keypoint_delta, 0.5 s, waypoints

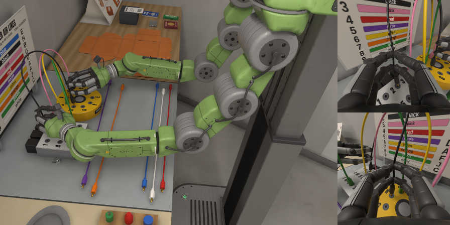R -310 702 943, -84 15 -52, -53 -5 85, 0, tips 18 -4 147, 18 7 148, -18 5 148, -18 -6 148. L -365 702 782, -72 15 68, 69 3 73, 0, tips 18 5 147, 18 -5 148, -18 -7 148, -18 7 148. Base. Camera 839, 6 64 76, 100 -9 0

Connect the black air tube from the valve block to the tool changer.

R499513498500500501500500501t500521488i500468480m500470481r500531481 L502513502t500479489i500531480m500532480r500469481 B500500500
